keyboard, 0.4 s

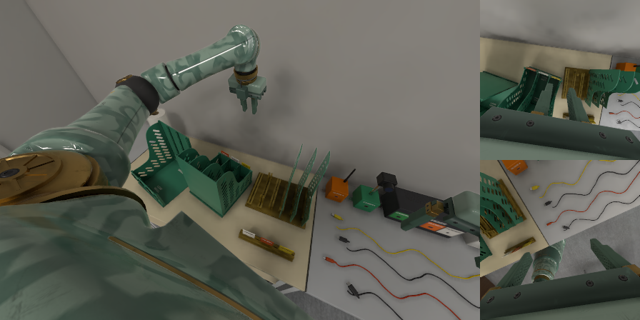R 415 354 94, 0 100 0, 81 0 -59, 110. L 35 310 530, 13 97 22, 87 -1 -49, 28. Base. Head 36 48. Camera 740, 0 74 67, 100 0 0

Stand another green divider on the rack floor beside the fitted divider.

L> d99 f25 s34 q4
